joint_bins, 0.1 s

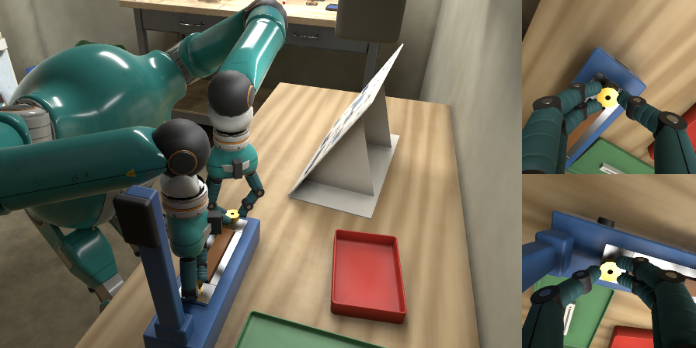R joints 129 79 -82 96 107 -95 -80, 537 -264 93, 0 1 -100, -60 80 1, 17, tips 0 -18 145, 12 16 146, -12 16 146. L joints 152 29 -100 78 -55 80 124, 485 -90 92, 0 0 -100, 63 78 0, 16, tips 0 18 145, 12 -16 146, -12 -15 146. Torso joints 325. Base. Camera 859 -596 588, -44 71 -55, 84 54 2

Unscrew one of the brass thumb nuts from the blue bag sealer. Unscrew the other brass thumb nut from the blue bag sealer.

131 128 124 128 128 130 106 36 128 126 129 128 130 128 128 130 128 130 128 125 128 131 126 148 35 128 131 128 128 126 128 128 126 128 128 128 128 128
